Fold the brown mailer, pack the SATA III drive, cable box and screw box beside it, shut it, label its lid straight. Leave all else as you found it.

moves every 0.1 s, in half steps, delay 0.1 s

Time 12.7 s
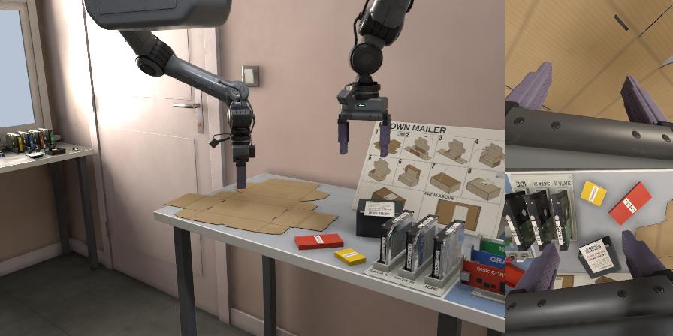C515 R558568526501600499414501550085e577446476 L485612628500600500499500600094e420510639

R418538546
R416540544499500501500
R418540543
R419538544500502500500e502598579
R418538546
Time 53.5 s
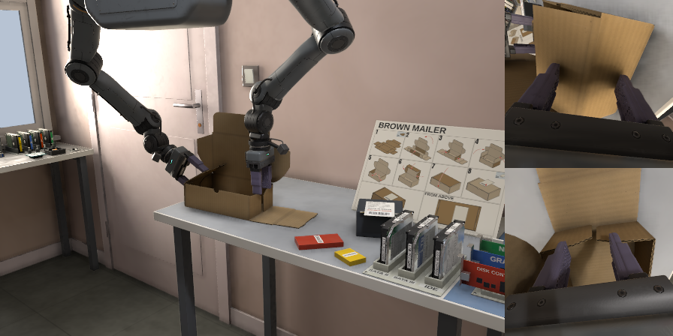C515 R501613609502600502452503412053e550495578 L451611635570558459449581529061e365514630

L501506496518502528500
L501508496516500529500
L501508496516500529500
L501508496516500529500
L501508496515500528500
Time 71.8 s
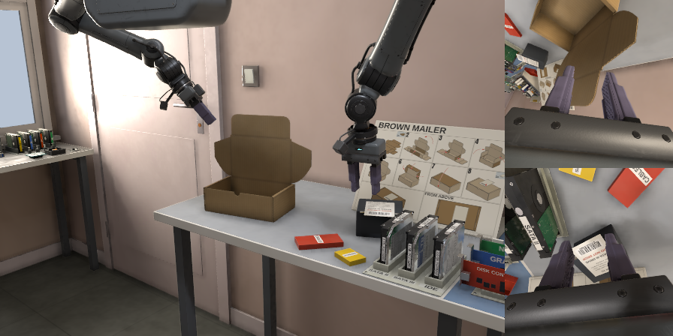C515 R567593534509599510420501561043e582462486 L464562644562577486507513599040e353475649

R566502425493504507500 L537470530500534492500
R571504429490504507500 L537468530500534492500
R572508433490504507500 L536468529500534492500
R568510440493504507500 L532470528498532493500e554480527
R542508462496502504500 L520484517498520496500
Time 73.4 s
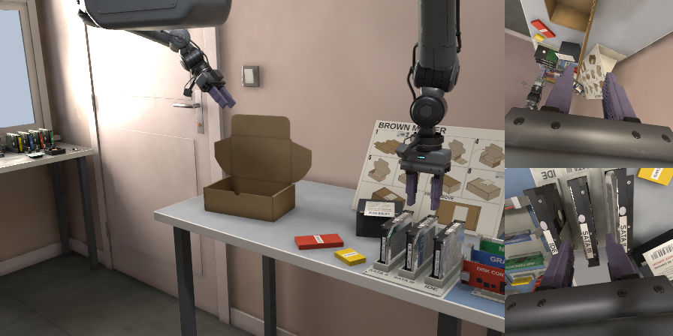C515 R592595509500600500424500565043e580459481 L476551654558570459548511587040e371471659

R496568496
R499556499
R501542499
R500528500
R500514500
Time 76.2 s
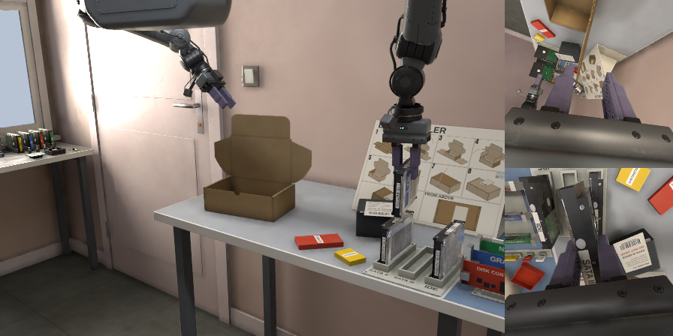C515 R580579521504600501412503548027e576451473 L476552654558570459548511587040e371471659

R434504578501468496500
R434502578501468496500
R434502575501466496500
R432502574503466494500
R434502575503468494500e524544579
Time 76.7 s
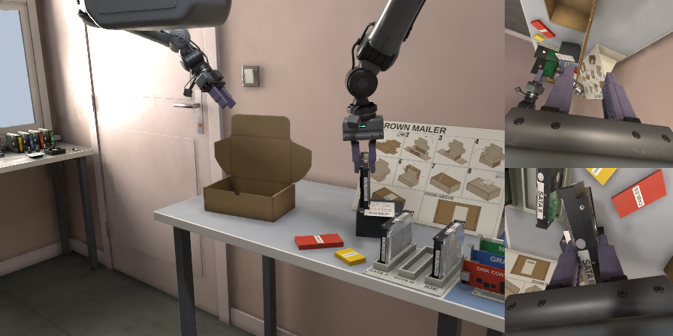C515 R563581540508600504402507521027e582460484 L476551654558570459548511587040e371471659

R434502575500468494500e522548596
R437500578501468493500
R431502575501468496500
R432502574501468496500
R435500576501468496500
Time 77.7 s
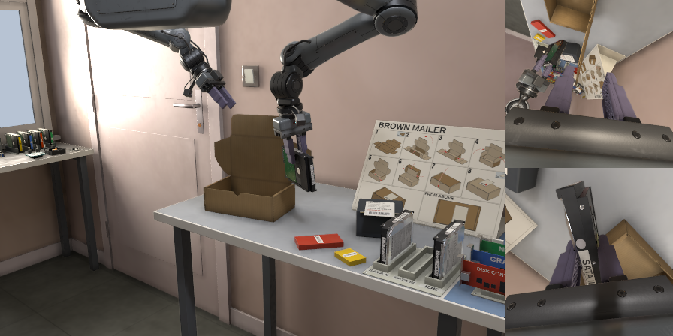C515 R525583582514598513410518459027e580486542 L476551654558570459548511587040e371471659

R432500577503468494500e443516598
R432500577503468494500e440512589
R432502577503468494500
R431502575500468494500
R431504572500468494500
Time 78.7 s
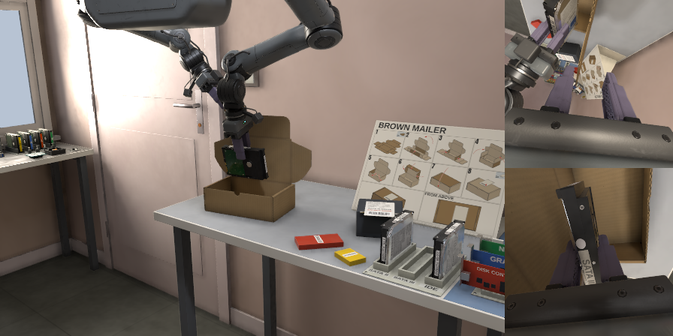C515 R487588622513596524452527417027e545493584 L476552654558570459548511587040e371471659

R503498497500500500500
hold
R500500500501500499500
R500522500513500493500
R497544500524500487500
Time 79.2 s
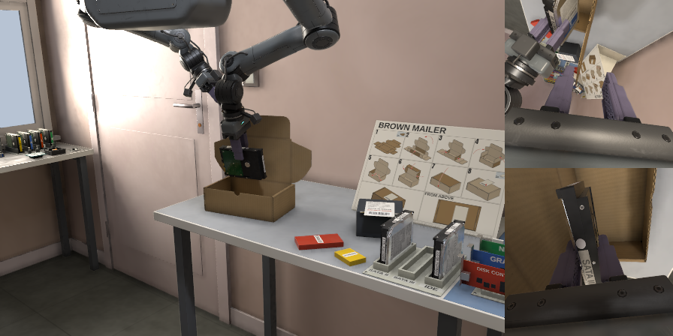C515 R487589623514596526454530416027e543493585 L477551654558570459548511587040e371471659

R493554502528500485500
R492554506528500485500
R496554504528500485500
R496554502528500485500
R496554499528500485500e435526504
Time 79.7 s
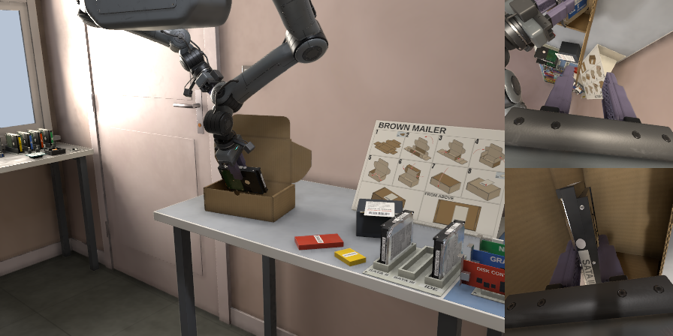C515 R486605623527583549460556428027e534501584 L476551654558570459548511587040e371471659

R496550499525500485500
R497534500518500490500
R501522501510500496533
R503510503501500499500
R501506501496500502500
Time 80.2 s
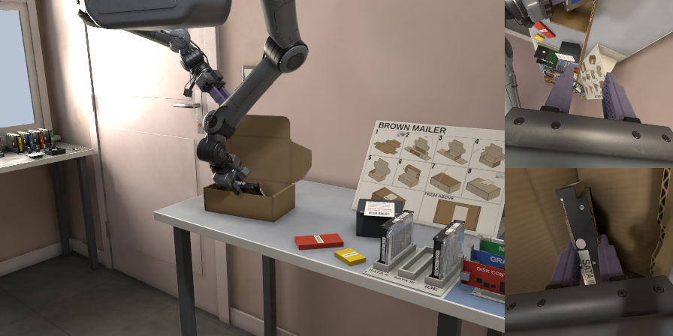C515 R485615624534571562465571438027e520507584 L477551654558570459548511587040e371471659

hold
R501506499496500502500 L500500500
R500504500494500503500e514502494
R501504501494500503515e518502493
R503506500490500504500
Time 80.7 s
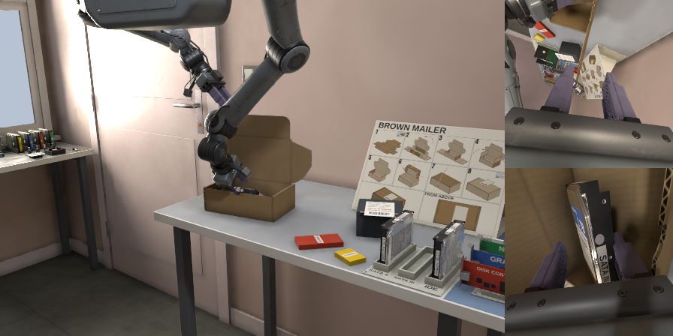C515 R485616624533574559464567435067e521507583 L476551654558570459548511587040e371471659

R500510497486500509500
R500510500486500509500
R501508501485500507500
R500508503483500509500e520502491
R500508503483500509512e522504488
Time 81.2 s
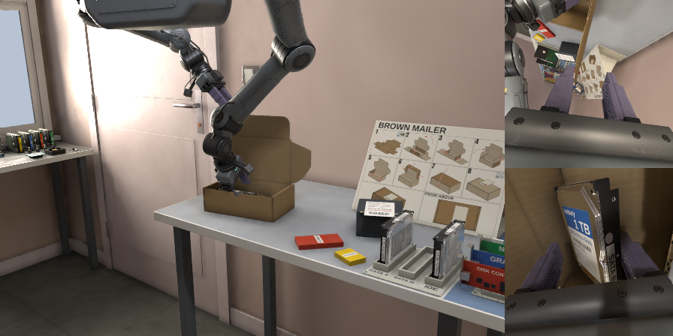C515 R485619624526584547459554426075e526507582 L476551654558570459548511587040e371471659

R501512501485500507500
R503512503486500509500
R502512504485500510500
R504514504483500509512
R500514503486500509500
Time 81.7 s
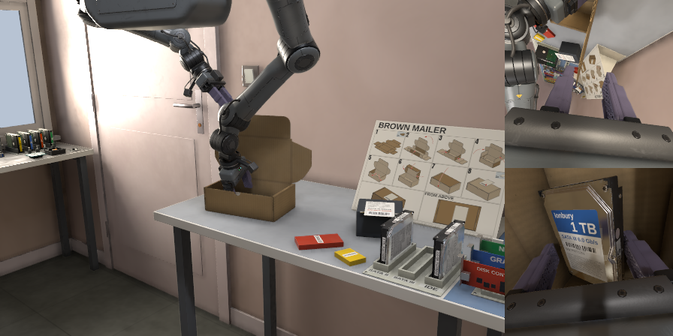C515 R486622625520592535455540420093e528507581 L477551654558570459548511587040e371471659

R500512500487500507500
R500512500489500506500
R500512500489500506500
R497510494489500506500
R496506493493500504500
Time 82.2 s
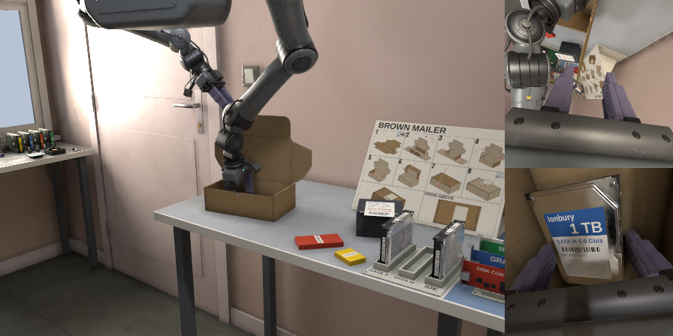C515 R486626625513596524453527416094e527508581 L477551654558570459548511587040e371471659

R496502496496500502500
hold
R500500500
hold
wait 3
R503498500
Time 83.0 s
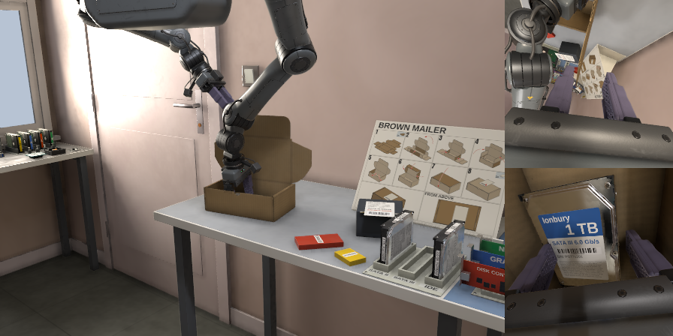C515 R485627624512597521453524415094e526508581 L477551654558570459548511587040e371471659

hold
R501500501
hold
hold
R497460500
R496418499e543460516
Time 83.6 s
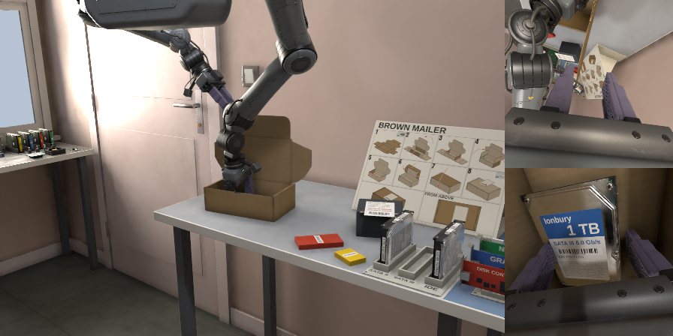C515 R486626624512597521453524415094e527508581 L477551654558570459548511587040e371471659

R501406499e547454517
R507414487e548462507
R527442463497496500500e559472490
R550474439496490502476e572476474
R562492426494486500500e574478466
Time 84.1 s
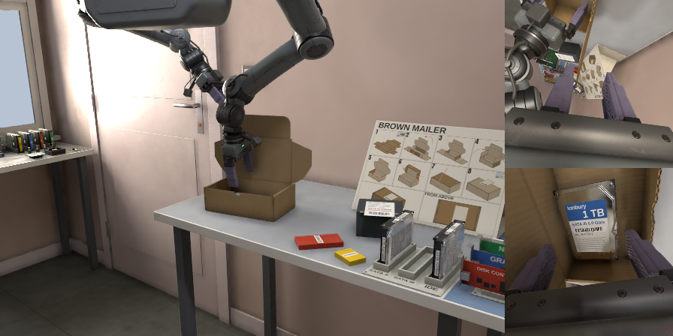C515 R487605620511597521454524415094e540498583 L476551654558570459548511587040e371471659

R561498425493486502500e571478463
R559502426493484502500e568476460
R561502428493484502500e564474459
R562500426493484502500e563474452
R561500428493484502500e563488431
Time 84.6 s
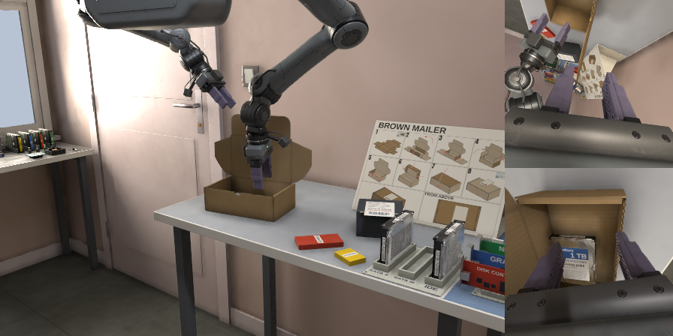C515 R504604600508598517467518408070e560492572 L477551654558570459548511587040e371471659

R559502426493482502500e563498411
R561502425493482502500e557492411
R562500426493484502500e552484411
R561500428493484502500e545484407
R559502426493484502500e539486399
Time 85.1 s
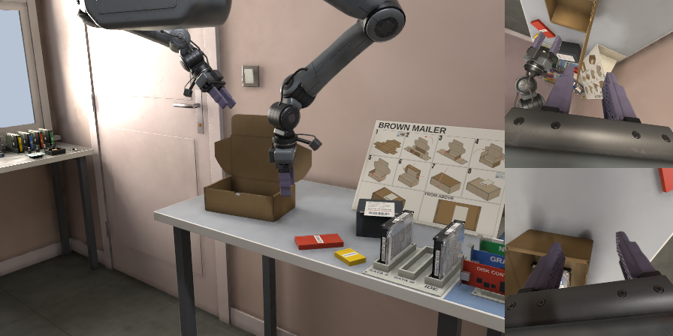C515 R522604579504599511482512402070e576488549 L477551654558570459548511587040e371471659

R561502428493484502500e532480403
R562502426494482500500e525478405
R561506431494482500500e518476418
R554526432493484502500e509486442
R550546442493484502500e498506456
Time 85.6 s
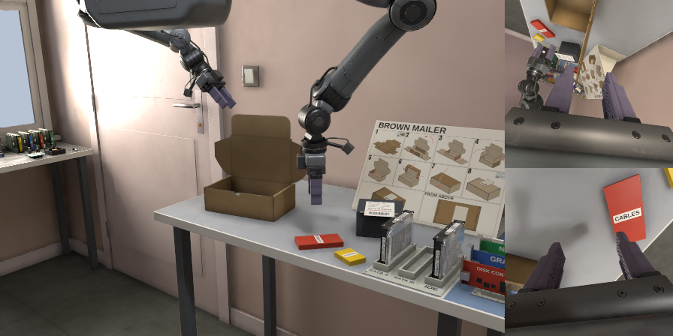C515 R538605559502600505498505400070e584483523 L477552654558570459548511587040e371471659

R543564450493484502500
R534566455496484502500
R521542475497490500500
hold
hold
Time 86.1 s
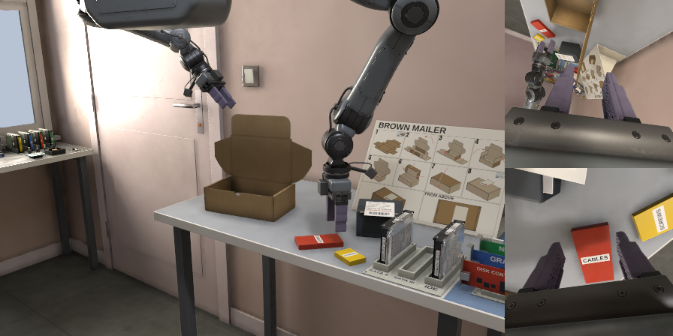C515 R549620546500600500512500401070e583487518 L477551654558570459548511587040e371471659

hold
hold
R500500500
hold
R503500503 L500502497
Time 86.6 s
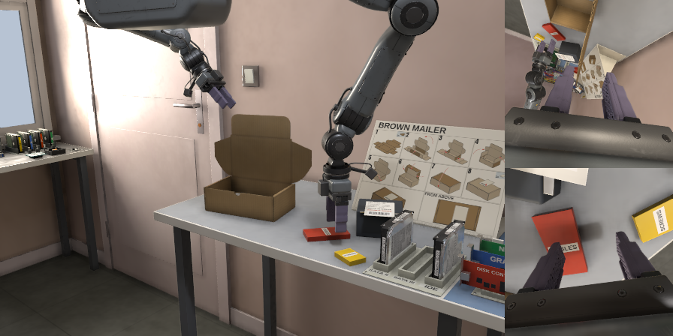C515 R549619546500600500512500401070e583487518 L477551654558570459548511587040e371471659

R513504524 L503508486506500497500
R524506548 L505514474510500496500
R528506557 L505516472511500494500
R527506550 L505516472511500494500
R516504529 L504510482
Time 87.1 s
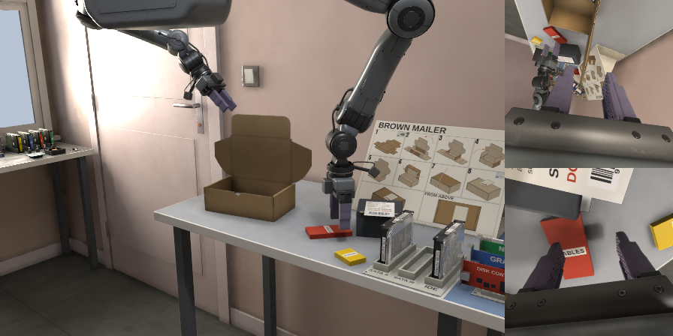C515 R554621555500600500512500401070e582488523 L477554650560571463549504587040e369473658

R504502510
R501500501 L500500500
hold
R500500500
hold
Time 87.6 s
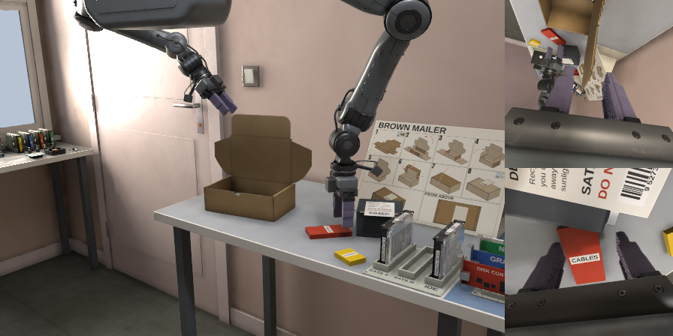C515 R556621558500600500512500401070e582488525 L478555647561571465549501587040e368474657

hold
hold
hold
R505514515 L508510494
R512530528500498500500 L518520490
R509534522 L521524490
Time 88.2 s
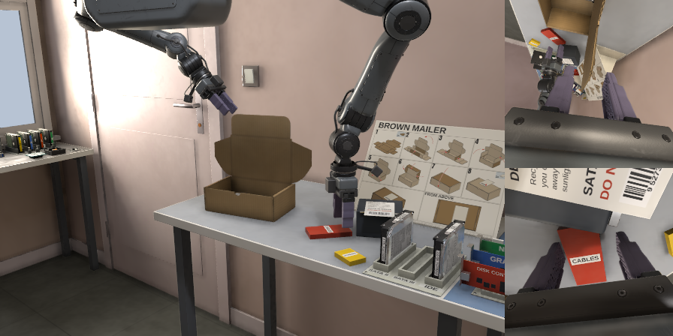C515 R556622560500600500512500401070e581489527 L479556647561571465548501587040e369474657

R503532506 L521524490
R499524499 L520524488
R500514500 L518522490
R500508500 L511514494
L503504497
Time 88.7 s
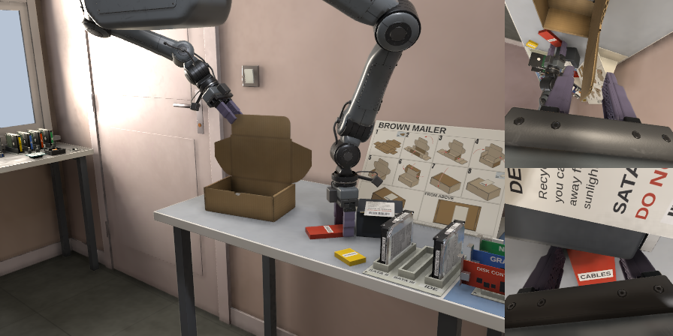C515 R557630563500600500512500401070e578495531 L485563644561571465549502587040e375479658

hold
R500498500500500500497 L500500500501500499497
hold
hold
hold
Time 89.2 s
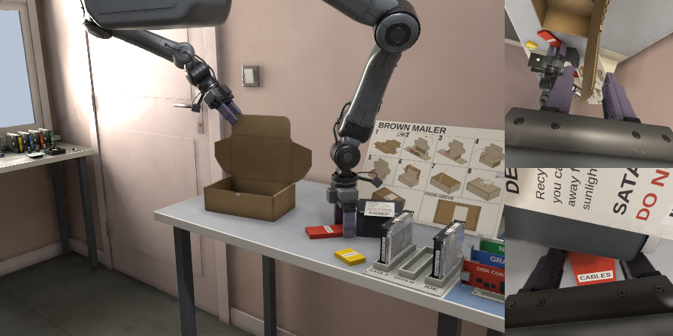C515 R557630562500600500512500401070e578495531 L485564644562571465549501587040e375479658

R500500500500500500497
L500500500500500500497
R500500500500500500497
L500500500500500500497
R500500500500500500497
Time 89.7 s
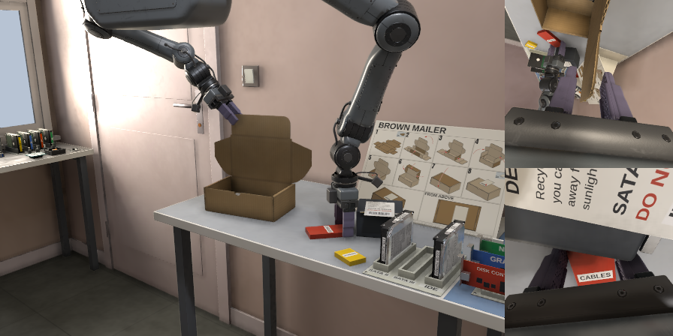C515 R557630562500600500512500401061e578495531 L485564644562571465549501587034e375479658

L500500500500500500497
R500500500500500500497
L500500500500500500497
hold
L500500500500500500497
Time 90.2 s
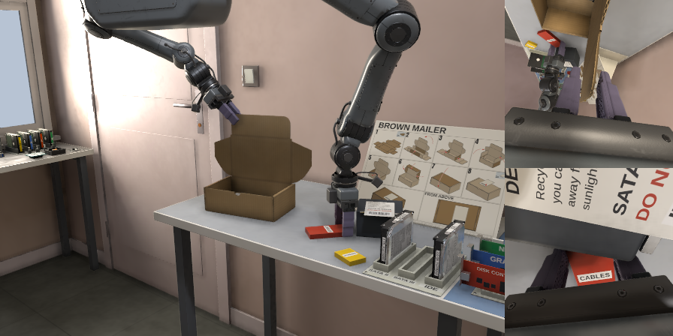C515 R557630563500600500512500401057e578495531 L485564644562571465549501587025e375479658

hold
L500500500500500500497
hold
L500500500500500500497
hold
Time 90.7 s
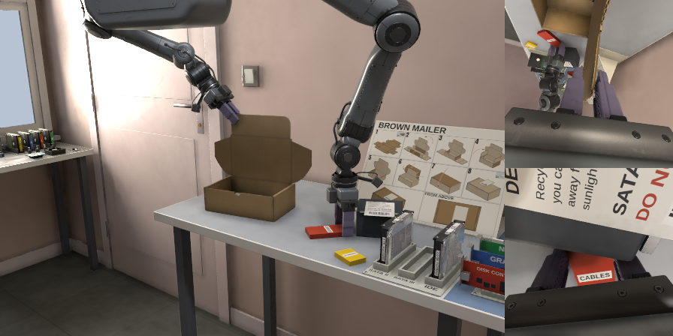C515 R557630562500600500512500401057e578495531 L485564644562571465549501587016e375479658

L500500500500500500497
hold
L500500500500500500497
hold
L500500500500500500497
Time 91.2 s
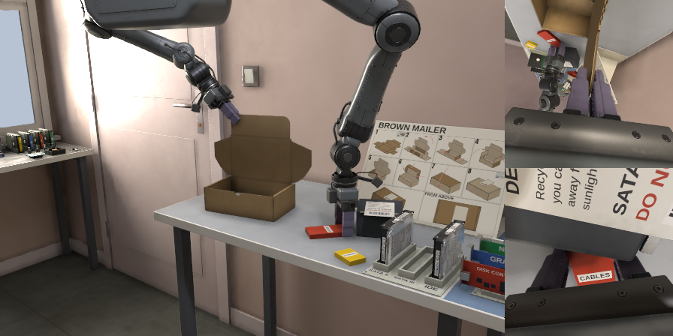C515 R557630562500600500512500401057e578495531 L485564644562571465549501587009e375479658

hold
hold
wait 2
R500482500e508484500 L497500494513500493500
R500460500500502500500e517470491 L494500489528500485500
R501448499500514500500e521466478 L493502487532500481500
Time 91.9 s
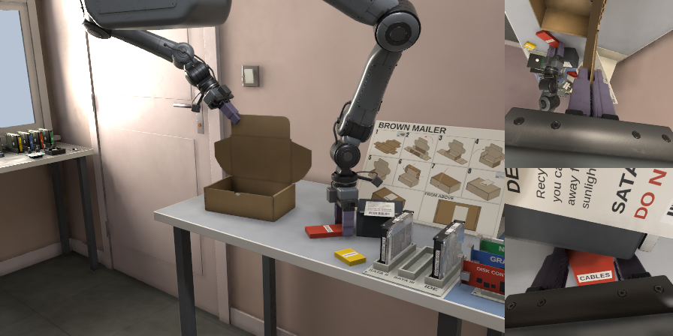C515 R557629563500600500513500401057e579493531 L484564643563571468549496587006e374480657

R501446499500526500500 L494502489532500481500
R501446501500532500500 L494504489532498481500
R499450501500536500500 L496506490532498481500
R497452503501536499500 L496508490534500482500
R492454506501536499500 L494510492534500482500
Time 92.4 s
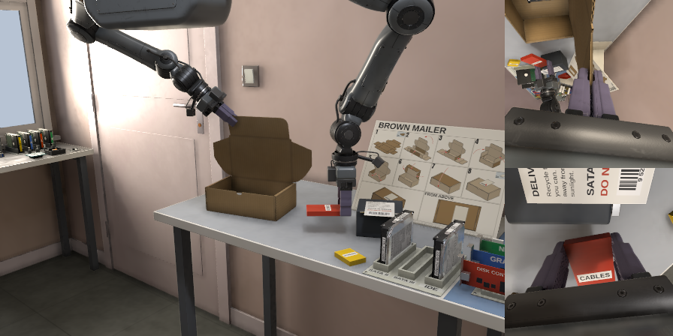C515 R557614562501600500488500401057e583485523 L482564640575565489545462581006e363483652

R482462513500536500500 L496512493532500481500e484524479
R472472520500536500500 L496512493533500479500e491528480
R464484523500536500500 L496514493533498479500
R459492522500536500500 L497514492532498481500
R460496525500536500500 L500512492532500481500
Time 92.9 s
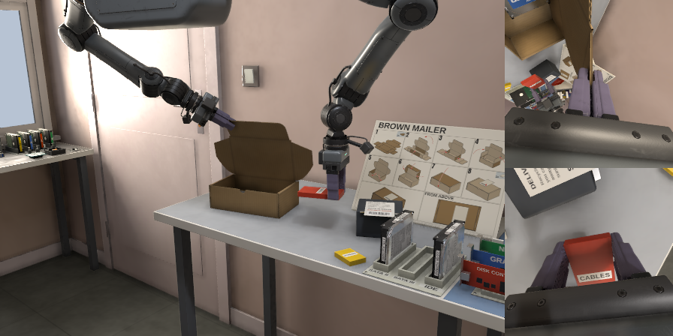C515 R550605567502600500452501413057e584485524 L480567637586551510535430562006e359491645

R461498526501536499500e489518534 L500512494533500479500
R461500526501536499500 L500514494533500479500
R460500525500536500500 L498516493533500479500
R460500525500536500500 L498516496532500481500
R458500526500536500500 L500516497532500481500
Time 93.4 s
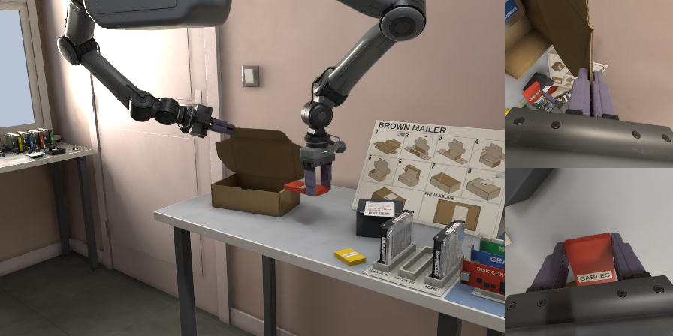C515 R539604574503600500424502435057e580491532 L480570635593529522520409536006e361503638

R458500526500536500500 L500516497532500481500
R460500525501536499500 L500518497532500481500e532544475
R461498526501536499500 L501518499534500482500
R461500526501536499500 L503518500534500482500
R460500525500536500500 L503518500531500482500
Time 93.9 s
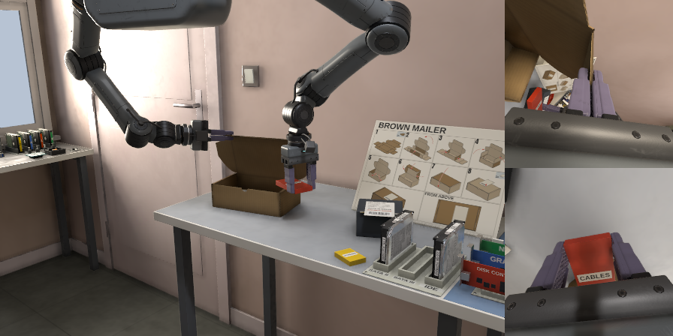C515 R527604582504600499406503465057e574498540 L479574635596504528503400505006e369515631

R460498525500536500500 L503518500531500482500
R461498526501536499500 L504518501531500482500
R461500526501534499500e472520532 L504516501528500485534
R458500526501536499500e470520532 L503508500510500496500
R458500526501536499500e468522528 L503498500490500504500
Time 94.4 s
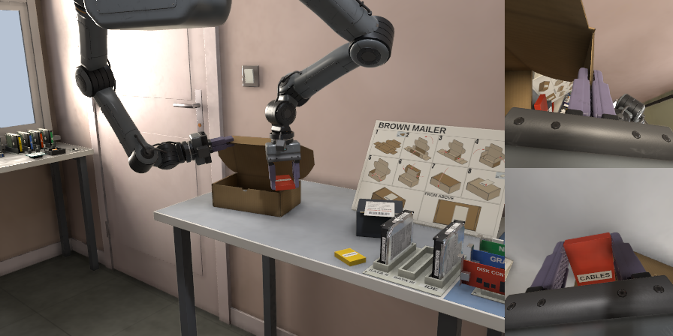C515 R517604588504600499400504495057e567504547 L480578635595483526488403479006e377524621

R457500525501536501500e468522525 L500496500
R460498525500536500500
R461500524501536499500 L500502497499502501500
R458502526501534499500
R460510525500532500500
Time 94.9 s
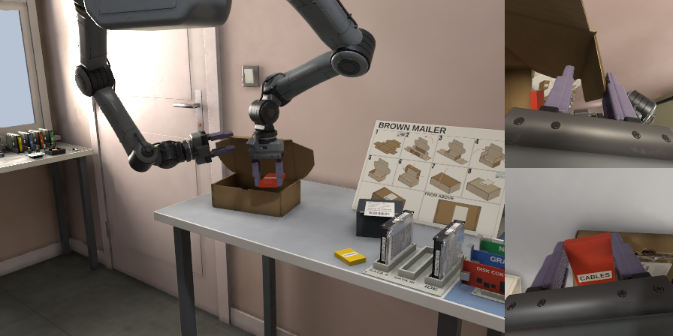C515 R506605595504600498405505530057e558510554 L480577635595486526490402483040e376523623

R465518522501528499500
R479514510501516499500 L500502500
R493504504
hold
hold
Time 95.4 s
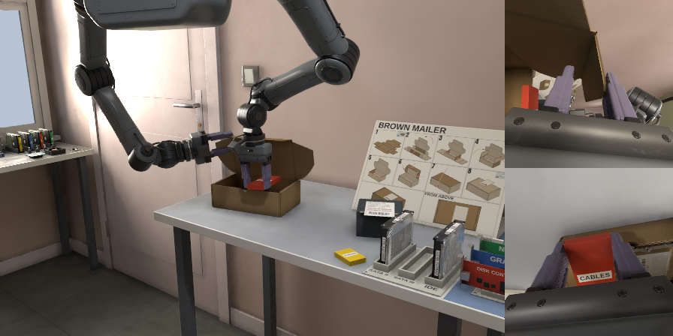C515 R498607599505600497413505549057e550514558 L480577635596487526491402484040e376523623

hold
hold
L501496499490498504460
L501494499480498512500
L500492500476498513500
L499492499478498512500
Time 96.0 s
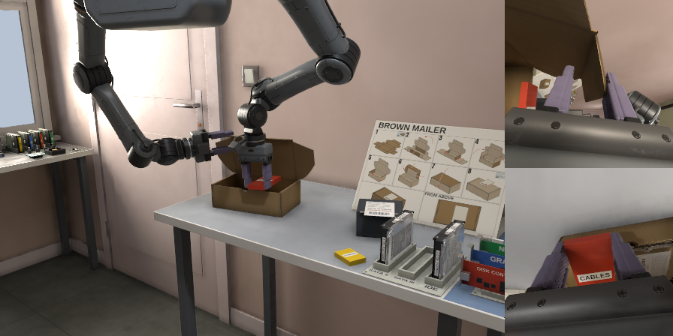C515 R499607599504600497413505548057e550514558 L480577635596493528495401491036e373520626

L498492496478500512500
L498494496478500512500
L499498499487500507500
hold
hold
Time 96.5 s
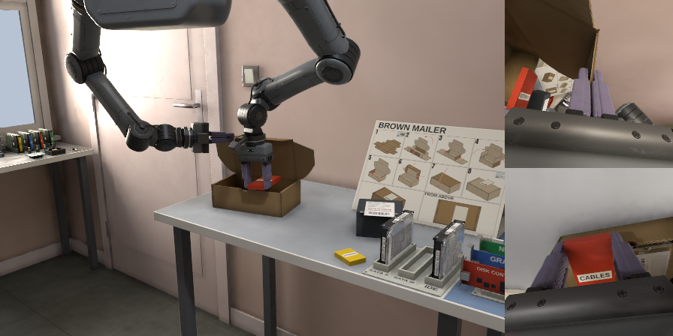C515 R499607600504600497413505548057e550514558 L480575634595508529505401510006e367514631

L504494507487500507508
R500500503 L507488515473500513500
R506500514 L510484521472500515500
R513500524 L510484521473500513500
R518500528 L513484524473500513500
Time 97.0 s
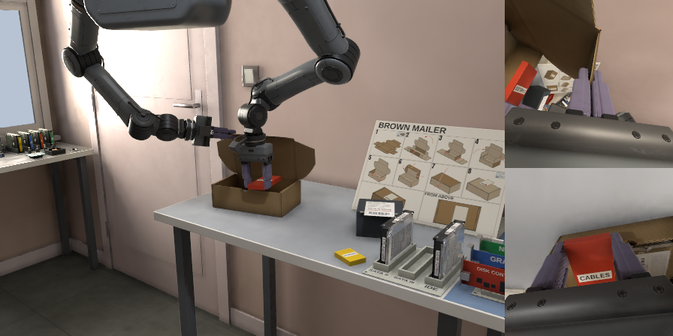C515 R499608601504600497413505548057e550513559 L481572638594522526515405527006e363506637

R519500529 L516486529472500515500
R518500528 L519488535472500515500
R516502527500498500500 L519490538473500513500
R510500515 L512494525483502509500
hold
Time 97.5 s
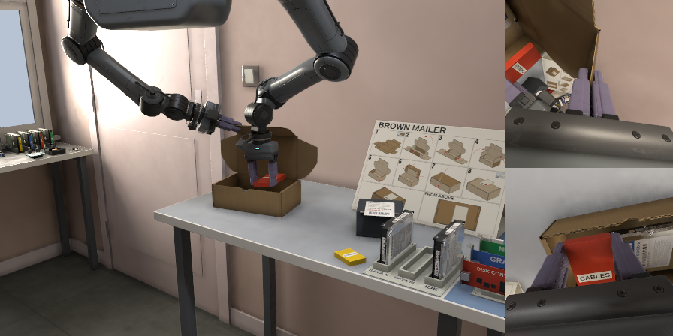C515 R504608608504600497412505548057e550512561 L486569645590539519525417549006e362498643

R499500499
hold
hold
R504540501500502500500e490504502
R507574501e479514502
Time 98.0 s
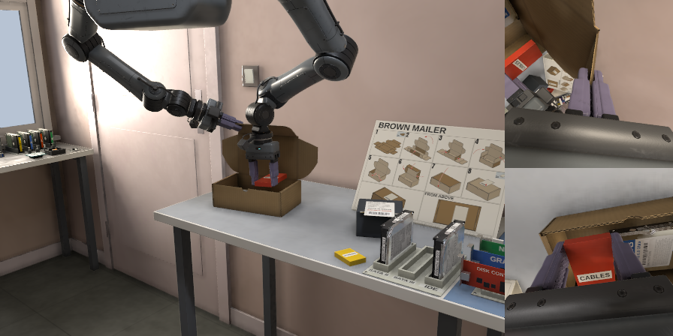C515 R504608609504600497412505547057e550512562 L486568647590541518527418551006e363497644

R510564496501502499500e483514498
R513540493
R510536496
R504542498
R499536499
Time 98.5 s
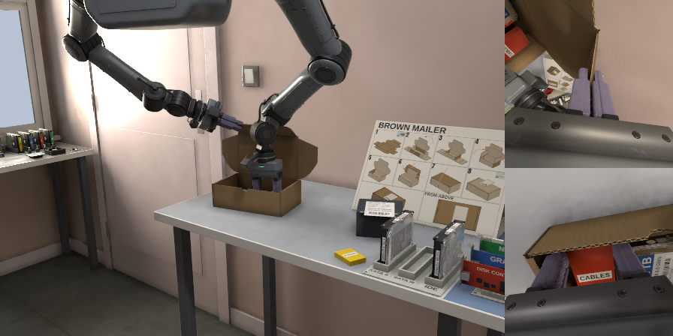C515 R507625608505600497413505549057e544516561 L486568647590541518527418551006e363496644

R500524500 L501502499501500499500
R501514501 L501506496513500493500
R500508500 L500510492525502485500
R500508497 L498516490529502484500
L498516490531500485500e521538481
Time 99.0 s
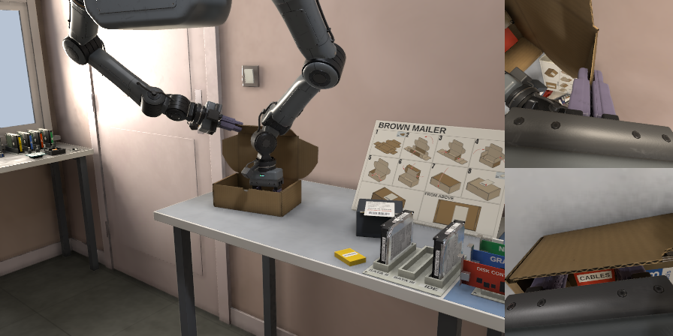C515 R507629608504600498413505549057e543517561 L486569646592534521522412542006e363500642

L498514493532500484500
L500514494531500482500
L501516496529500484500
L501516496529500484500
L500516497531500482500
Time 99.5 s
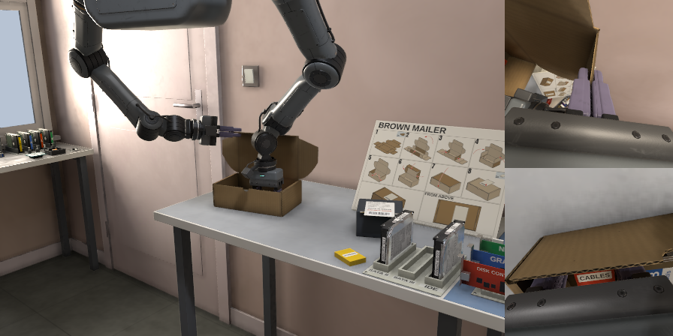C515 R507629609504600498413504549057e543517561 L485573645595512527508401515006e369510636

L501516499531498482500
L503516500529498484500
L503514500529500484500
L503514500532500484500
L503514500527500487534
